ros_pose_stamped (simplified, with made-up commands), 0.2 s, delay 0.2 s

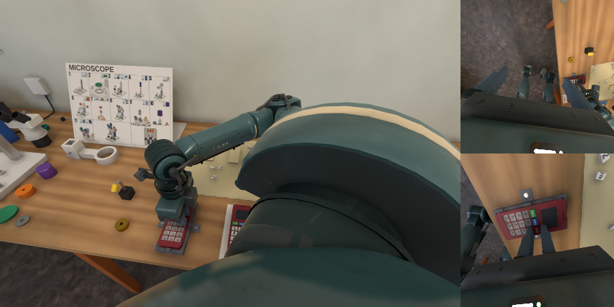R 315 -214 825, 0 0 -100, 44 -90 0, 15. L 471 96 1120, 0 0 -100, 0 -100 0, 110. Base. Head -57 43. Camera 75 -69 1286, 40 -61 -68, -84 -55 0
right_pose: {position: {x: 0.3150, y: -0.2142, z: 0.8251}, orientation: {x: -0.974, y: -0.225, z: -0.001, w: 0.002}}
right_gripper: {position: 0.0154}
left_pose: {position: {x: 0.4710, y: 0.0963, z: 1.1198}, orientation: {x: -1.000, y: 0.000, z: 0.000, w: 0.000}}
left_gripper: {position: 0.1100}
base: {forward: 0.0000, left: 0.0000, turn_left: 0.000}
head: {pan: -0.994, tilt: 0.751}

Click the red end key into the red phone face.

right_pose: {position: {x: 0.3159, y: -0.2137, z: 0.8301}, orientation: {x: -0.975, y: -0.222, z: 0.001, w: 0.001}}
right_gripper: {position: 0.0074}
base: {forward: -0.0001, left: 0.0002, turn_left: 0.000}
head: {pan: -0.992, tilt: 0.750}
